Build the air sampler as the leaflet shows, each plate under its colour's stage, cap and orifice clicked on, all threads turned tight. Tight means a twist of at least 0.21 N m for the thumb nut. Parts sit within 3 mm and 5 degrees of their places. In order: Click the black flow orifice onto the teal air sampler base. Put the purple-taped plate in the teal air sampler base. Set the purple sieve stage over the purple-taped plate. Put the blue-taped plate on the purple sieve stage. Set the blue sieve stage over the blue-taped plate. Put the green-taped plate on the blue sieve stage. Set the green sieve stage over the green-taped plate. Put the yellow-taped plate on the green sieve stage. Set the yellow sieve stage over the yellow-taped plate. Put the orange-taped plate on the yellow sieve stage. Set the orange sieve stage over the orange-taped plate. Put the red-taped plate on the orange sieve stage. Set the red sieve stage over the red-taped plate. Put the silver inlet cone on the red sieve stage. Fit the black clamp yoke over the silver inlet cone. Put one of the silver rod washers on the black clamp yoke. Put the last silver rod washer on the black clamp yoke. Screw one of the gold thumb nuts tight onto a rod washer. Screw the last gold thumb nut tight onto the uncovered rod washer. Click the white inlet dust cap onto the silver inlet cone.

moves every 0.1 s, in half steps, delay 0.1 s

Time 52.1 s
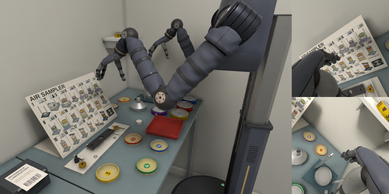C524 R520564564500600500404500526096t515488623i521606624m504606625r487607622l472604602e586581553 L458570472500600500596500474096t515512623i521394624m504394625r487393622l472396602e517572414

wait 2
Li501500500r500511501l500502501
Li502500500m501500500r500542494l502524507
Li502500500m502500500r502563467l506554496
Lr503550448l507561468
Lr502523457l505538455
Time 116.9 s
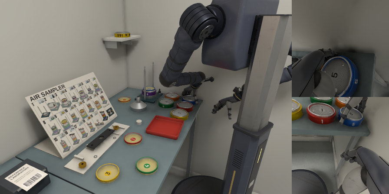C524 R618647519475593472441508580096t515488623i521606624m504606625r487607622l472604602e699553480 L579640560501600496526496403096t515525616i521383618m504385621r488385617l472390598e527574483

Lt500495503m500500499r500505503l500504503
Lt500496503m500499499r500505503l500507504
Lt500496502r500505503
Lt500497502r500500499
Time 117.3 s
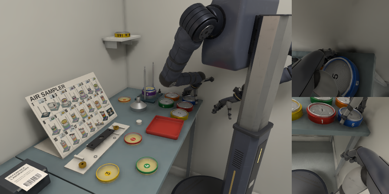C524 R618647519475593472441508580096t515488623i521606624m504606625r487607622l472604602e699553480 L579640560501600496526496403096t515519619i521383617m504385620r487390621l472398603e527574483

Lt500494503r500499499l500499500
hold
Lt500495503
Lt500496502l501502501
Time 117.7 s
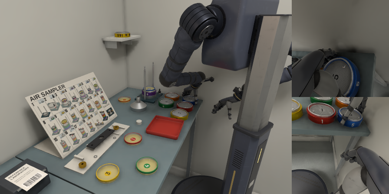C524 R618647519475593472441508580096t515488623i521606624m504606625r487607622l472604602e699553480 L579640560501600496526496403096t515514622i521383617m504385620r487389620l472396603e527574483

Lt500496502l501503502
Lt500496501
Li500503501m500501500l500494496
Lt500485503i500508503m500504501r500502501
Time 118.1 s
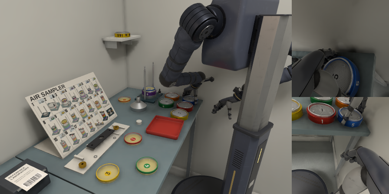C524 R618647519475593472441508580096t515488623i521606624m504606625r487607622l472604602e699553480 L579640560501600496526496403096t515510624i521384618m504385620r487389620l473399604e527574483

Lt500470504i500514505m500508502r500504501
Lt501463502i499516505m500509502
Lm500510502r501506502
Lt500469501i499515504m500511502r501508502
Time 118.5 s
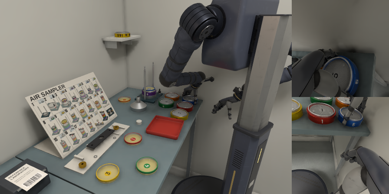C524 R618647519475593472441508580096t515488623i521606624m504606625r487607622l472604602e699553480 L579640560501600496526496403096t516502625i521388620m504386620r487388619l473395602e527574483

Lt499470501
hold
L500496500t498469501m501511502
L498476501
L494452502
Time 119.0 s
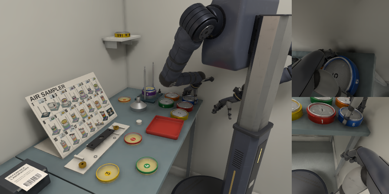C524 R618647519475593472441508580096t515488623i521606624m504606625r487607622l472604602e699553480 L579638560501600495526495403096t517503626i521389620m504386620r487389619l473395602e526574483

L481426505
L463410509
L446408515500494500500t497469501r502507502e452470513
L431416519500486500500e452468513
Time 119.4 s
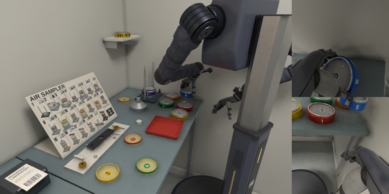C524 R618647519475593472441508580096t515488623i521606624m504606625r487607622l472604602e699553480 L571621562501600496527496404096t516503625i521389620m504386620r487389619l473395602e518570485

L425420522499486498500
L425422522497488500500
L424422520498490501500
L424420520501490502500
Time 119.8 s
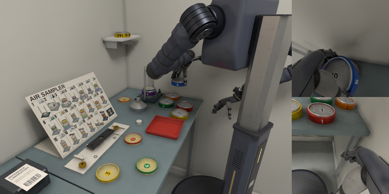C524 R618647519475593472441508580096t515488623i521606624m504606625r487607622l472604602e699553480 L555604567502600495536495407096t515503625i521389620m504386620r487388619l473395601e508563486

L422420521500490500500e459460510
L425422522500488500500e460456511
L425422522500488500500
L422422521500488500500i499514504r502509503
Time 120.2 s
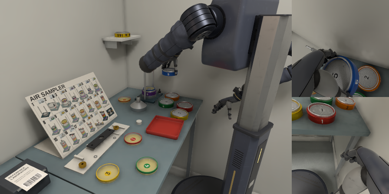C524 R618647519475593472441508580096t515488623i521606624m504606625r487607622l472604602e699553480 L539587572503600496544495410096t515503625i521389620m504386620r487388619l473394601e500555488

L419426521500488500500
L416434524500490503500
L408450525500488503500
L403472526500486500500
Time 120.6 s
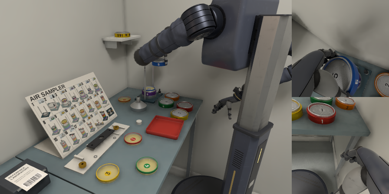C524 R618647519475593472441508580096t515488623i521606624m504606625r487607622l472604602e699553480 L520573577502600496552495415096t515503625i521389620m504386620r487388619l473394601e494546490

L421514523500488500500
L443556515501492502500e494510487
L474590506e503528482
L493604501e513538482
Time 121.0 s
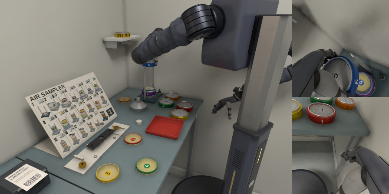C524 R618647519475593472441508580096t515488623i521606624m504606625r487607622l472604602e699553480 L507583581503600496557495418096t515503625i521389620m504386620r487388619l473394601e493548487

L503612500e520542484
L503610500e523540487
L502606499e524538488
L502598499e525532493
